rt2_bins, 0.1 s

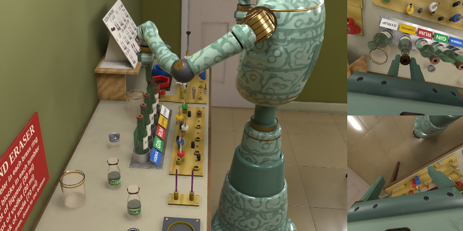R 256 -417 293, -1 0 -100, -1 100 0, 110. L 494 214 243, -1 0 -100, -35 94 0, 25. Base. Camera -300 1708 1011, 36 -79 -50, -91 -41 1

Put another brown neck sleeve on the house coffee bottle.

0 128 128 128 128 128 128 0 128 128 123 128 128 128 208 128 128 128
